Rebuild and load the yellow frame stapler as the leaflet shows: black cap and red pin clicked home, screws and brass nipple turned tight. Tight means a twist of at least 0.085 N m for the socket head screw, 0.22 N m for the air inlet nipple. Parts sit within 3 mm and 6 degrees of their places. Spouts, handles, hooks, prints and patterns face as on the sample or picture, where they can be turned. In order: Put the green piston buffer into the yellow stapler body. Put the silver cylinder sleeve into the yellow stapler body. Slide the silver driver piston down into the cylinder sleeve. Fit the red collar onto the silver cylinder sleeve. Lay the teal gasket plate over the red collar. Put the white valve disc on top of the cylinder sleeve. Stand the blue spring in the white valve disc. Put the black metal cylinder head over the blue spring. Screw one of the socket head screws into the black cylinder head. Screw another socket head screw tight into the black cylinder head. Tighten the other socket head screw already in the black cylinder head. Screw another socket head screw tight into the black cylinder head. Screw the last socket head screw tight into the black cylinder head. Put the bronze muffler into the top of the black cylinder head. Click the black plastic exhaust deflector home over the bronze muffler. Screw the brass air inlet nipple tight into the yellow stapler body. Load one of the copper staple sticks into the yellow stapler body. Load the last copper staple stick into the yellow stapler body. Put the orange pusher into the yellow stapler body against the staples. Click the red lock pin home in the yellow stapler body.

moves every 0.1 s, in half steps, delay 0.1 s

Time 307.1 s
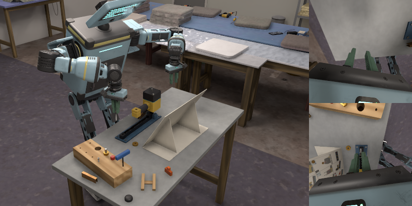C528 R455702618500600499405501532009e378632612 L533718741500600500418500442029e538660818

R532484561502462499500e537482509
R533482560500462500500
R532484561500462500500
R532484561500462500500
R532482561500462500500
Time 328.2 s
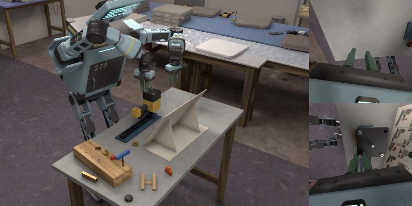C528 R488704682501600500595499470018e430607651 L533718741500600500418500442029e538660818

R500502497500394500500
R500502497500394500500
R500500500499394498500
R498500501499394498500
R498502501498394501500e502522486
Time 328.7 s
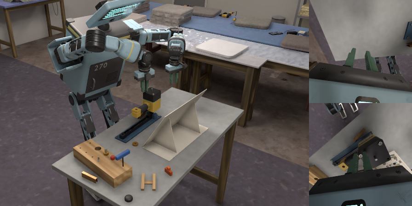C528 R488704682501600501577499564014e429616642 L533718741500600500418500442029e538660818

R500502500498396501500
R501500502499396498500
R500502500500394500500
R499500498500394500500
R502500499500396500500
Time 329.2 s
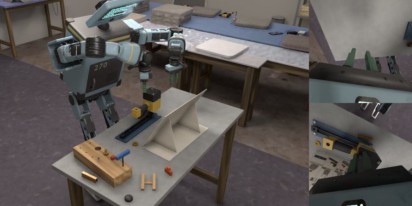C528 R488704682500600501488500599014e429623638 L533718741500600500418500442029e538660818

R500500500500394500500e500520490
R500500500499394498500
R498500501499394498500
R500498500500394500500
R500500500498396501500e501516494
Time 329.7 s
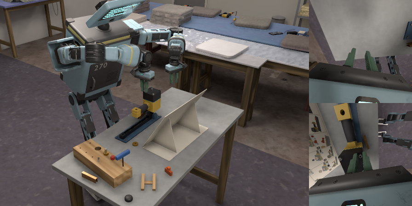C528 R488704682501600501410501544014e429630634 L533718741500600500418500442029e538660818

R502502499499396498500
R498502501500394500500
R500500500498394501500e503516498
R500500500498394501500
R500500500500394500500
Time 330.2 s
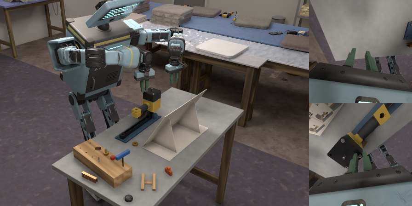C528 R488704682501600500414501449014e429635633 L533718741500600500418500442029e538660818

R500500500500394500500e499512496
R500500500500394500500
R500500500500394500500
R500500500500396500500
R500500500499402498500e499504498
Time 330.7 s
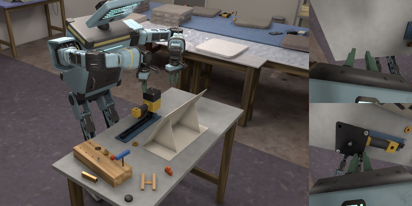C528 R488704682501600501496501400014e429639631 L533718741500600500418500442029e538660818

R500500500499438498500
R500500500500478500500
hold
hold
R500500500500544500486
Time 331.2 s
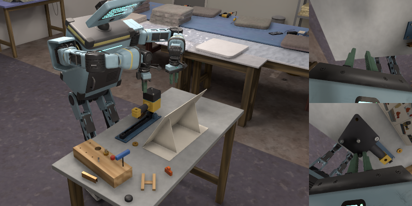C528 R488704682501600501533501406014e429640631 L533718741500600500418500442029e538660818

R500500500500588500500
R500500500500604500500
R500500497500606500500e501484504
R500500497500606500500
R500500497500606500500
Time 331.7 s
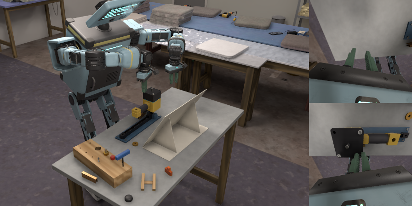C528 R488704682501600501454501411008e429638632 L533718741500600500418500442029e538660818

R500498497500606500500e499480506
R500498497500606500500
R499498496500606500500
R499498496500606500500
R499498496500606500500e498476507
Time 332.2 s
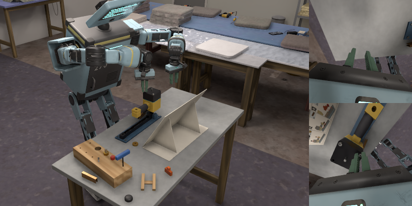C528 R488704683501600501400501491008e429634633 L533718741500600500418500442029e538660818

R498498497500606500500
R498498497500606500500
R496498495500606500500
R496498495501606502500e499478508
R496498498501606502500
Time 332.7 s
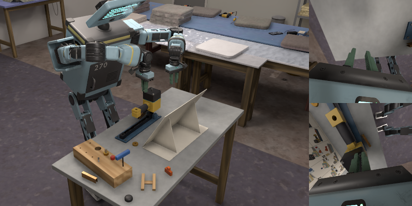C528 R488705682501600501438500578008e429629635 L533718741500600500418500442029e538660818

R496498498501606502500
R496498498501606502500e499472516
R496496498501606502500
R496496498500606503500
R496496501501606502500
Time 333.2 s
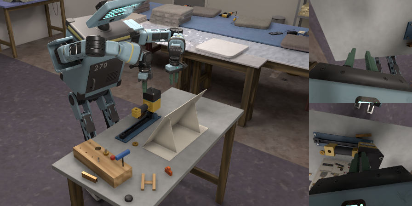C528 R488705682501600501532499595008e429622638 L533718741500600500418500442029e538660818

R496496501501606502500
R496496501501604502500e500468523
R497496502501606502500
R497496502501606502500
R497496502501606502500
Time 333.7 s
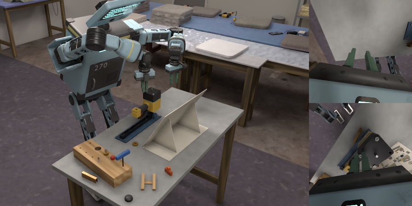C528 R488705682501600500597499524008e429615644 L533718741500600500418500442029e538660818

R500496503501606502500
R500494503501598502500e501468534
R500494503502560499500
R500494503500522500500
hold
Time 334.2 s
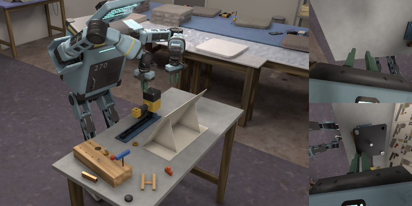C528 R488705682501600500587500450008e430608651 L533718741500600500418500442029e538660818

hold
R500494503502454499510
R500496503500410500507
R500496503500394500500
R500500500500392500500
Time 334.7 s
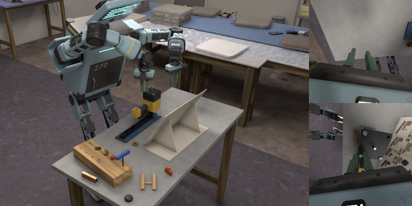C528 R488704682501600500599499489015e429610648 L533718741500600500418500442029e538660818

R500502497500394500500
R500502497499394498500
R500500500499394498500e499522483
R498500501498394501500
R500500500498394501500
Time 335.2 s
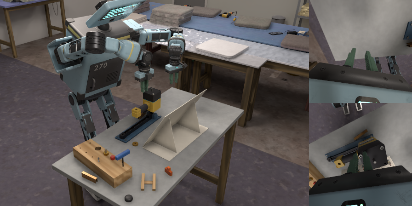C528 R488704682501600500562499578015e429618641 L533718741500600500418500442029e538660818

R500502500500394500500
R499500498500394500500
R499502498499396498500
R500500500499394498500e500520490
R500500500500394500500
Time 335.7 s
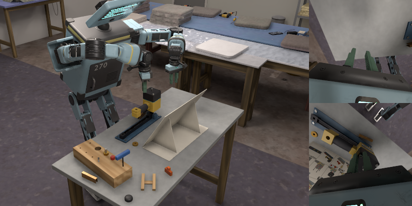C528 R488704682501600500469500595015e429626636 L533718741500600500418500442029e538660818

R500500500500394500500
R500502500500394500500
R500500500498394501500e502514496
R500500500499394498500
R500500500500396500500
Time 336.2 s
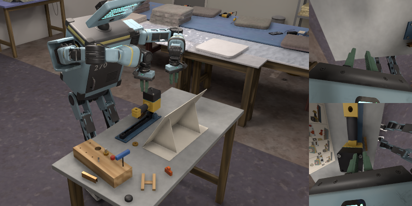C528 R488704682501600500403501525015e429631634 L533718741500600500418500442029e538660818

R500500500498394501500
R500500500500394500500e500510497
R500500500500394500500
R500500500499394498500
R500502500500394500500
